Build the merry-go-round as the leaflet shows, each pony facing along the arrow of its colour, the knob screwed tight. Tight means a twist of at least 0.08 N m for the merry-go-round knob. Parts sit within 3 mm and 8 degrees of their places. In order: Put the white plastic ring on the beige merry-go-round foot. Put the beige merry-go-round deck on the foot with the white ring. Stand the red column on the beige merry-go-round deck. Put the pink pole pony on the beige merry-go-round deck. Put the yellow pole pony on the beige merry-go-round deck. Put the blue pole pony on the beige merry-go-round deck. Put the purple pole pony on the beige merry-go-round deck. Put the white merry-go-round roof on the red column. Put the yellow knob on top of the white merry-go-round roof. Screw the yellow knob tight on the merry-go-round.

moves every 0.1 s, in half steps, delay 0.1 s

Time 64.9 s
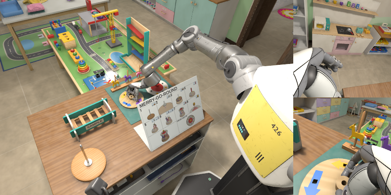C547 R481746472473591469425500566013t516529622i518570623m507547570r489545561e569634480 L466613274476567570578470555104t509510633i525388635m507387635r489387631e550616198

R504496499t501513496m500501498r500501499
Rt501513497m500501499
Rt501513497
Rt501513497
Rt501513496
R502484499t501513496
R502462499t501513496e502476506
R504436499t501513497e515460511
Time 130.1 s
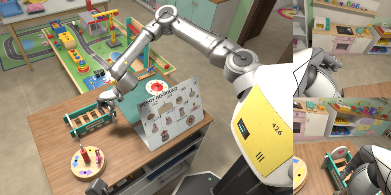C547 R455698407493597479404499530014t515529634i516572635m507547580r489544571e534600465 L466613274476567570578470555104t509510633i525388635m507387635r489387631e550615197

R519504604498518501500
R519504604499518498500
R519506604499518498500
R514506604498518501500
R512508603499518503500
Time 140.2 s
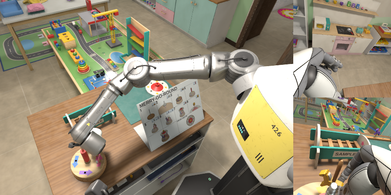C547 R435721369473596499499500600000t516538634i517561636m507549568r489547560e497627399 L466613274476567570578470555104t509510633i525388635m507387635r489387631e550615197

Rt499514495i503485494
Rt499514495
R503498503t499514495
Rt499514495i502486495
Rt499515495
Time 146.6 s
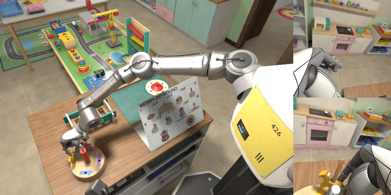C547 R415726359498596470400499501007t516534634i518565636m507548568r489547560e502633417 L466613274476567570578470555104t509510633i525388635m507387635r489387631e550615197

Rt498491500i498508500m500499508r500499505
Rt499495500m500499505r500499506
Rt500499500m500499508r500499506
Rt500502500m500500506r500499505
Rr500498504
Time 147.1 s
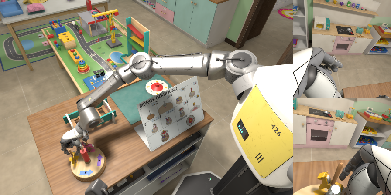C547 R415726359498596470400499501015t515528634i516572636m507547577r489545569e502633417 L466613274476567570578470555104t509510633i525388635m507387635r489387631e550615197

hold
Rt500501500m500500501
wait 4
R507496497
hold
hold
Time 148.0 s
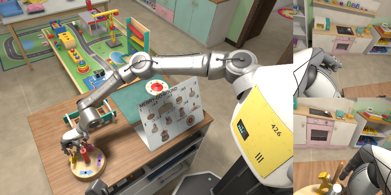C547 R415726359498596470400499501014t515530634i516572636m507547580r489543571e502632417 L466613274476567570578470555104t509510633i525388635m507387635r489387631e550615197

R505474502
R506446504
R505418507e497442520
R508406514e499434526
R519410533502504499500
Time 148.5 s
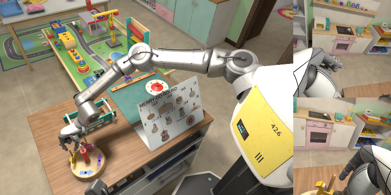C547 R415711361498595470400498501014t515530634i516572636m507547580r489543571e502619422 L466613274476567570578470555104t509510633i525388635m507387635r489387631e550615197

R534428555501508497500
R548454574501514497500
R558478589501518497500
R563488596504518499500
R565490595503518497500
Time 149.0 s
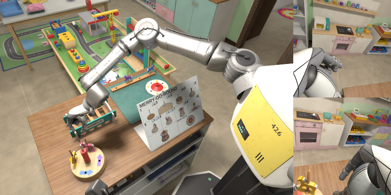C547 R426700382494596472401498515013t515530634i516572636m507547580r489543571e510602439 L466613274476567570578470555104t509510633i525388635m507387635r489387631e550615197

R565492595503520497500
R563494596503520497500
R563494596503518497500
R565494595503518497500
R562496594503520497500
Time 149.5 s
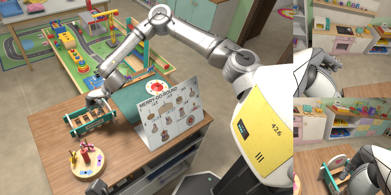C547 R442698408491596475405499532013t515530634i516572636m507547580r489543571e525597457 L466613274476567570578470555104t509510633i525388635m507387635r489387631e550615197

R562496594503520497500
R563498596503518497500
R562496594502518499500
R562498594502518499500e555484532
R560498595503518497500
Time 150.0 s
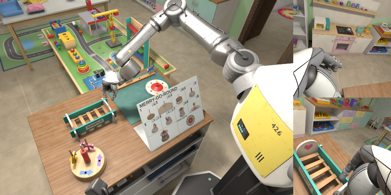C547 R458697434487597479412499548013t515530634i516572636m507547580r489543571e543593469 L466613274476567570578470555104t509510633i525388635m507387635r489387631e550615197

R559498593503518497500
R561500592501520497500
R561500592501520497500
R560502595503518497500
R559502593504518499500
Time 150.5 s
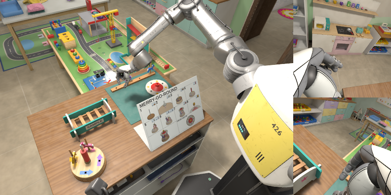C547 R475698463486598483423500564013t515530634i516572636m507547580r489543571e560589477 L466613274476567570578470555104t509510633i525388635m507387635r489387631e550615197

R559502593502518499500
R561502592501518497500
R561502592501518497500
R559504593502518499500
R559506591502518499500
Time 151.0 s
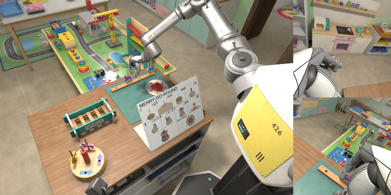C547 R489699487485598486434500575013t515530634i516572636m507547580r489543571e573586479 L466613274476567570578470555104t509510633i525388635m507387635r489387631e550615197

R559506591504518499500
R560506595503518497500
R561508592501518497500
R559508593502518499500
R559508593502518499500
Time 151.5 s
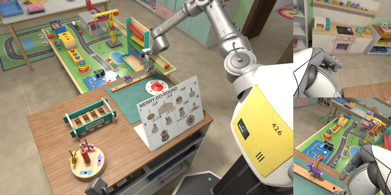C547 R504702512485598490448500585013t515530634i516572636m507547580r489543571e578585480 L466613274476567570578470555104t509510633i525388635m507387635r489387631e550615197

R557508587501516497500
R549506571502514499500
R537504557502512499500
R533502547502510499500
R529502542502508499500
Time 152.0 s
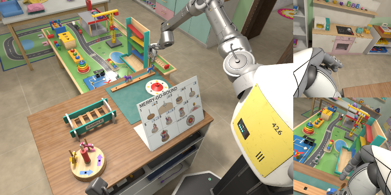C547 R517705533485599493460500591013t515530634i516572636m507547580r489543571e577587481 L466613274476567570578470555104t509510633i525388635m507387635r489387631e550615197

R520502529
R508502516
R508502510500502500500
R509502512
R506502510501502502500
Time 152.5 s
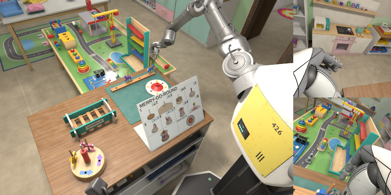C547 R519706537486599494462500592013t515530634i516572636m507547580r489543571e577589481 L466613274476567570578470555104t509510633i525388635m507387635r489387631e550615197

R506504510
R510504509
R509504507498500501500
R507504508e506512504 Le497502503
R508502510498502501500
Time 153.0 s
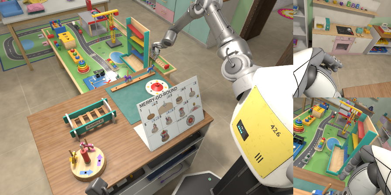C547 R520708539486599495463499593013t515530634i516572636m507547580r489543571e578592481 L466613274476567570578470555104t509510633i525388635m506387635r489387631e549616198

R511502511e503510503 Le498504505
R510504509e501508508 Le499502503
R508502510496500501500e499506509
R510508509496500501500e504512511
R510516509e525530516
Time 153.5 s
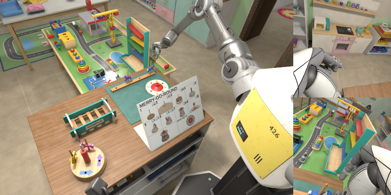C547 R522709542486599496465499594013t515530634i516572636m507547580r489543571e578594482 L466613274476567570578470555104t509510633i525388635m507387635r489387631e550616198

R509530507 Le499496503
R514536509
hold
R501498502
hold
